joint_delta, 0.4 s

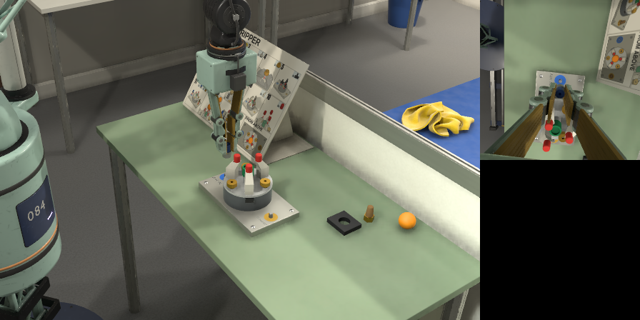R joints -37 37 133 -3 10 -98, 472 329 883, 0 -1 -100, 66 75 0, 16. Torso joints 157. Base. Camera 865 -923 1693, -23 80 -55, 96 28 1

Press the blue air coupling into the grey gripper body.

R498550505518443469492 B500500500
